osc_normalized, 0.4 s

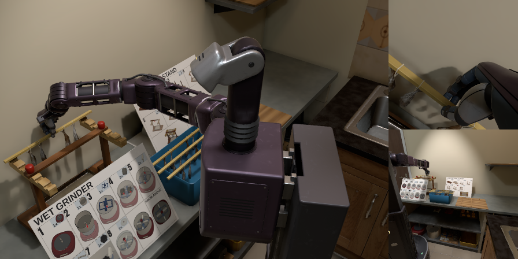R 664 -350 277, -1 0 -100, 86 -52 0, 6, tips 12 29 104, 20 47 105, 6 47 105, -9 36 47, -18 35 43. Base. Camera 58 624 1079, 11 -79 -60, -99 -14 1

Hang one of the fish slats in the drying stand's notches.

[-0.001, -0.002, -0.120, 0.000, 0.000, 0.000, 1.00, 0.000, 0.000, 0.000, 0.000, 0.000, 0.000, 0.000, 0.000, 0.000, 0.000, 0.000, 0.000, 0.000, 0.000, 0.000, 0.000, 0.000, 0.000]
